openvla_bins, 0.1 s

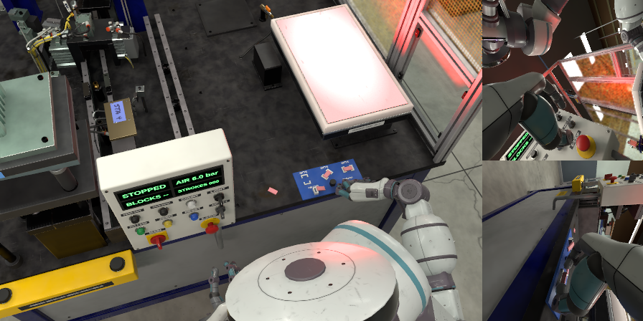R 392 77 1607, -19 -31 93, -97 18 -14, 21, tips 25 29 134, 25 87 135, 8 55 82. L -51 313 1267, -9 -90 42, -64 37 67, 50, tips 21 -23 153, 30 -93 154, 6 -93 154. Base. Camera 1413, -1 -54 -84

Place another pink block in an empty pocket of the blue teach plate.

129 127 126 126 129 128 46 128 128 128 128 127 128 128 128 128 128 128 128 128 128 128 108 128 128 128 128 128 128 128 128 128 128 128 128
